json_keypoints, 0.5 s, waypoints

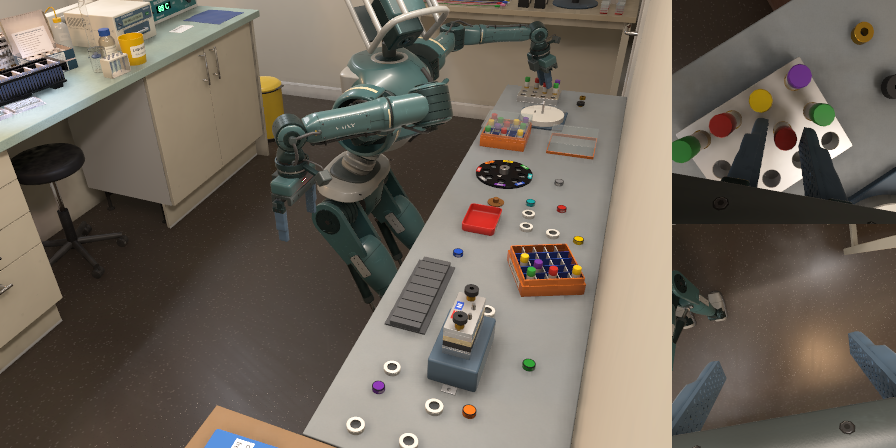R 57 -589 192, 0 0 -100, 0 -100 0, 110. L 345 741 61, 22 24 -95, 73 -68 0, 29. Base. Camera 659 -1538 915, -40 74 -55, 89 44 -5
{"right": {"points": [57.2, -589.4, 311.8, 57.3, -524.5, 191.8, 57.3, -654.5, 191.8]}, "left": {"points": [319.4, 712.5, 174.9, 363.4, 724.2, 61.2, 327.5, 757.5, 61.3]}, "base": [0.0, 0.0, 0.000]}

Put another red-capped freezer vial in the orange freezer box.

{"left": {"points": [319.2, 712.7, 175.9, 357.2, 729.8, 62.3, 333.7, 752.0, 62.3]}, "base": [0.0, -0.1, 0.000]}
